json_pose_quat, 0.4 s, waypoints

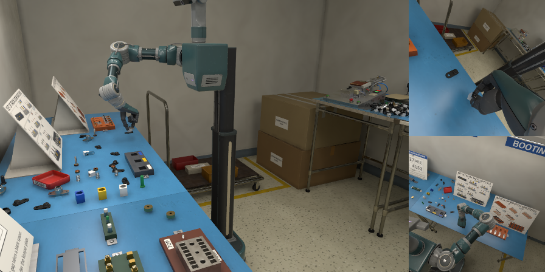R 393 -93 959, 0 0 -100, -91 -41 0, 2, tips 15 35 124, 15 61 125, 7 44 67, -9 40 60, -21 40 54. Base. Camera 652 1424 1389, -39 -87 -30, -91 40 1
{"arm": {"position": [0.393, -0.093, 0.959], "rotation": [0.002, -0.840, 0.543, -0.002], "gripper": 0.002, "thumb": [0.015, 0.035, 0.124], "index": [0.015, 0.061, 0.125], "middle": [0.007, 0.044, 0.067], "ring": [-0.009, 0.040, 0.060], "little": [-0.021, 0.040, 0.054]}, "base": [0.000, 0.000, 0.000]}

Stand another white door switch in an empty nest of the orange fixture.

{"arm": {"position": [0.427, -0.180, 0.980], "rotation": [0.002, -0.660, 0.751, -0.001], "gripper": 0.000, "thumb": [0.017, 0.048, 0.120], "index": [0.017, 0.048, 0.121], "middle": [0.007, 0.044, 0.063], "ring": [-0.010, 0.041, 0.057], "little": [-0.021, 0.041, 0.052]}}
